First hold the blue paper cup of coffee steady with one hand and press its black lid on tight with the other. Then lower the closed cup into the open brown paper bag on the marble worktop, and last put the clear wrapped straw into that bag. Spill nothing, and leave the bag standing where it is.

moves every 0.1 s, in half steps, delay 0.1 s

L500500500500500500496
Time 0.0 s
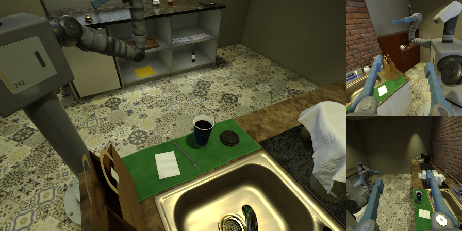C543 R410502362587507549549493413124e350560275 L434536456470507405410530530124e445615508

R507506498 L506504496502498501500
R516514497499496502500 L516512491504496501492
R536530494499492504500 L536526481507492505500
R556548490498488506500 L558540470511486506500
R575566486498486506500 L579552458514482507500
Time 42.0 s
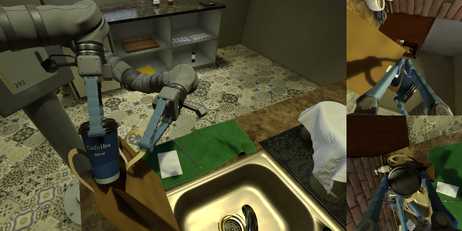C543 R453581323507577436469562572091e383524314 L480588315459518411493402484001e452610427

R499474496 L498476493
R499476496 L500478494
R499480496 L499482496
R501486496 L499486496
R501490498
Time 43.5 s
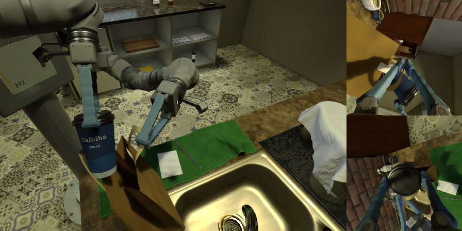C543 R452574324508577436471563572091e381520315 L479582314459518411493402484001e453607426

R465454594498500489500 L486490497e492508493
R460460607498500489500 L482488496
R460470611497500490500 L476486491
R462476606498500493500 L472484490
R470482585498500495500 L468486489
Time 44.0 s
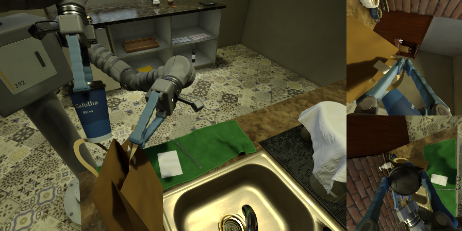C543 R444566345515575435476566571091e380512322 L476580312459518411493402484001e452608424

R479488560 L465486490
R488494534499502497500 L464488487
L464488487
L466490488
L471492492
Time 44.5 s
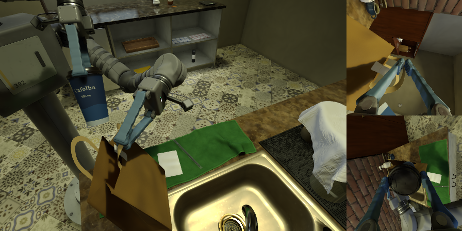C543 R440564355516574435478567571091e381509330 L469577310459518411493402484001e450610423

L479494495
L487496495
L492496497
L496498499
hold
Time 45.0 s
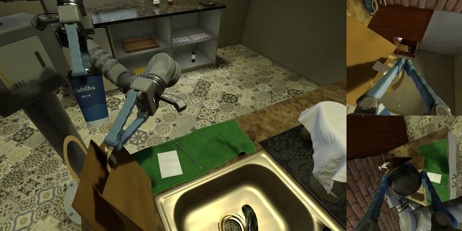C543 R440564355516574435478567571091e381509330 L465576308459518411493402484001e449611422

hold
hold
hold
hold
hold
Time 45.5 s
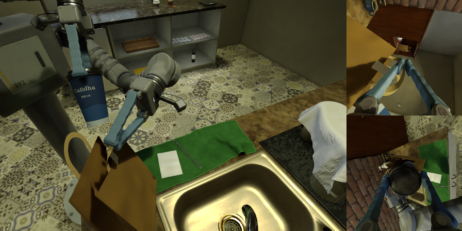C543 R440564355516574435478567571091e381509329 L465576308459518411493402484001e449611422

hold
hold
hold
hold
hold
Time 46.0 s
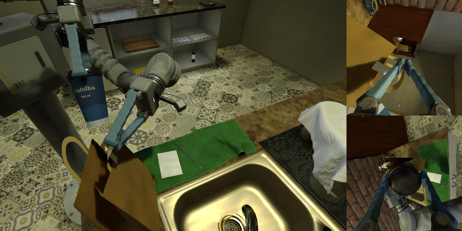C543 R440564355516574435478567571091e381509329 L465576308459518411493402484001e449611422

hold
hold
hold
hold
hold
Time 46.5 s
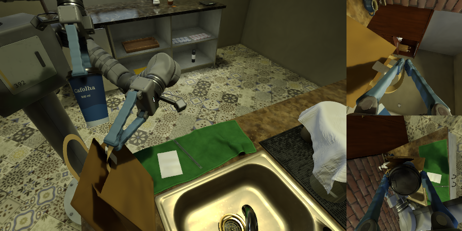C543 R440564355516574435478567571091e381509329 L465576308459518411493402484001e449611422

hold
hold
hold
hold
hold
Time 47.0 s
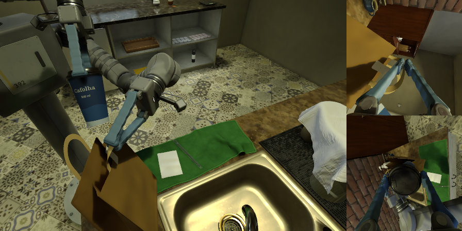C543 R440564355516574435478567571091e381509329 L465576308459518411493402484001e449611422

hold
hold
hold
hold
hold
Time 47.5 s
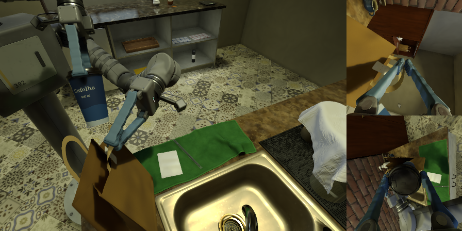C543 R440564355516574435478567571091e381509329 L465576308459518411493402484001e449611422

R497496501
R488494504502498501500 L498500499
R475492506504498501500 L494500500
R459490509510500501500 L484500498
R447488511512502502500 L473500497
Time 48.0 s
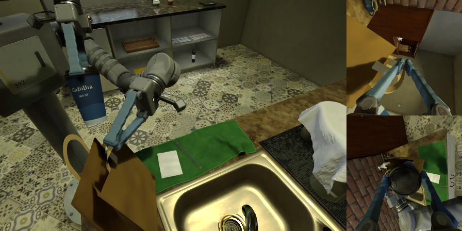C543 R437564355516575436477566572091e380509328 L464576308459518411493402484001e449611422

R447486511513502505500 L465502496
R456488510509500503500 L458502493
R473492505506500502500 L455504495
L453502494500502500500
L453502494e478520490
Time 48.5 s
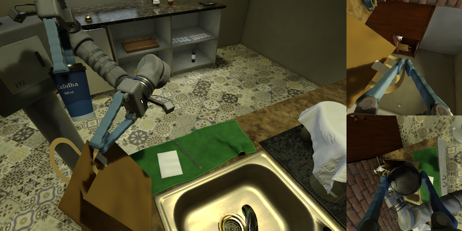C543 R428562357515581443476559577091e376508323 L456577307459518411493402484001e446615421

L455502495
L458502493500502500500
L460506494
L467512497
L477520498
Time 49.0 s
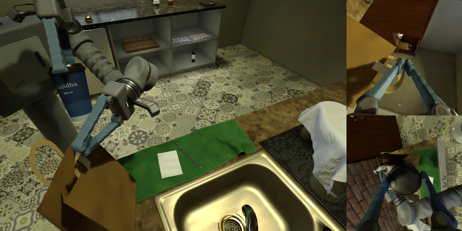C543 R428562357514581443476559577091e376508323 L447577306458518411492402484001e442619420

L487526502
L493528502
L496524501
L497520501
hold
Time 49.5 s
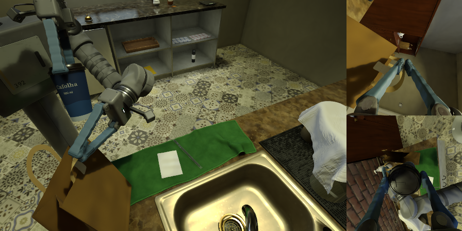C543 R428562357514581443476559577091e376508323 L444583306457518411493402484001e439622421

hold
hold
hold
hold
hold
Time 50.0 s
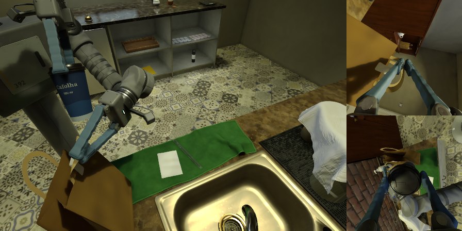C543 R428562357514581443476559577091e376508323 L444584306457518411492402484001e439623421

hold
hold
hold
hold
hold
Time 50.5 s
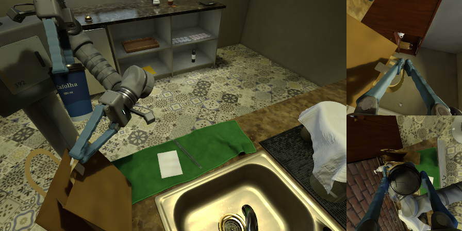C543 R428562357514581443476559577091e376508323 L444584306457518411492402484001e439623421

hold
hold
hold
L507502498
L514504496
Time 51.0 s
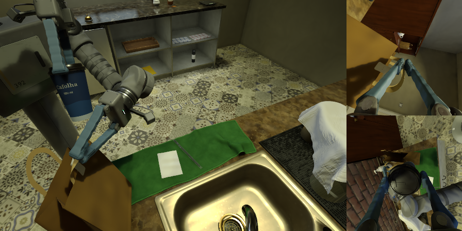C543 R428562357514581443476559577091e376508323 L444584306457518411492402484001e439623421

R502500501 L527508495
R506502500498500499500 L538512494
R513510498492500497500 L545514493
R522520497488500498500 L547516493
R529528496484500497500 L550516492
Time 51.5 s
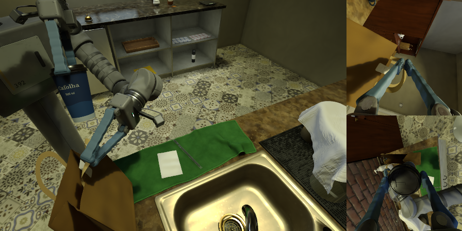C543 R430563357515579441476561576091e376508323 L451586305457517411493402484001e441621421

R534532495482500496500 L550518492
R529528496485500495500 L550520492e509482493
R522520497487500495500 L550518492
L547518493
R506502500 L545518493
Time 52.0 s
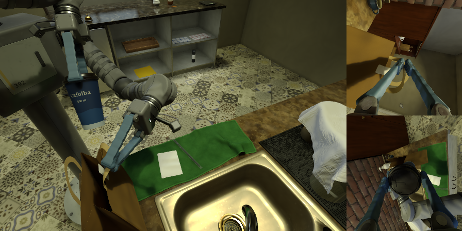C543 R435569356517572433478569569091e381510328 L462590303457517411493402484001e444617420

L536514496
L527510497
L515506499
L507502498
hold
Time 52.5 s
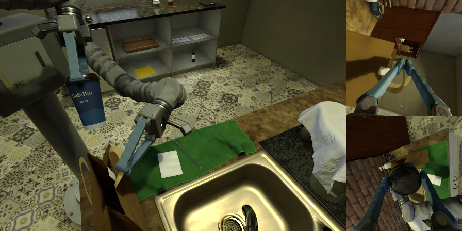C543 R436569356517572433479570569091e382510329 L468592303457517411492402484001e446613419

hold
hold
hold
hold
hold
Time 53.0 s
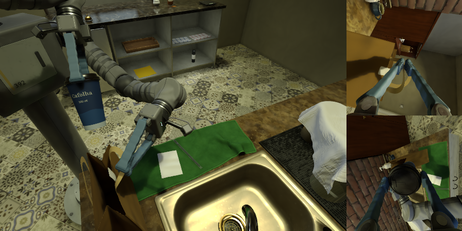C543 R436569356517572433479570569091e382510329 L468592302457518411492402484001e446613419

hold
hold
R502502488498496499500 L501502503
R503504473498494499500 L505502504
R507510450500490500500 L509504505
R512512432500486500500 L513504507
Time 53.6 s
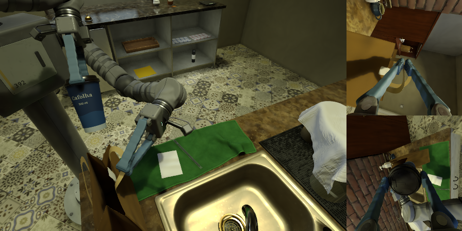C543 R436570353519571433477570568091e381511327 L469592303457518411492402484001e446613419

R515514422500486500500 L514506509
R517514423498488499500 L514506509
R520512433 L512504508
R521510440 L510504508
R522508444
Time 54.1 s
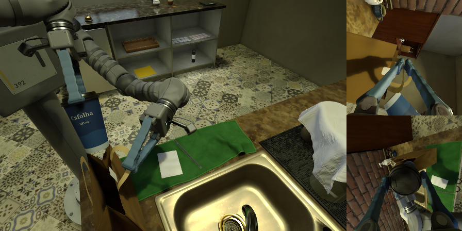C543 R440573338524572435472570566091e377515314 L472593305457518411493402484001e447612421

R521506448
R517506457
R513502469
R508500484 L500500500
hold
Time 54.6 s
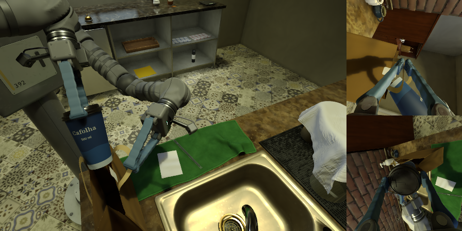C543 R444575328524572435472570566091e375519308 L472594305457518411492402484001e448612421

hold
hold
R504508495500500506500 L502500501
R508518488500500513500 L507502505
R515530482500500519500 L511502506
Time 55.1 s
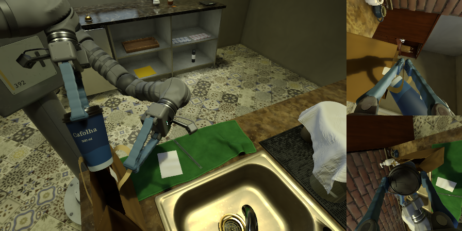C543 R445575327523572435470569566091e375519308 L472594305457518411492402484001e448612421

R521536478501500522500 L514504509
R521540476500500523500 L514504509
R521538476499500525500 L516504510
R521532482498500523500 L516504510
R520526486500502519500 L516504510
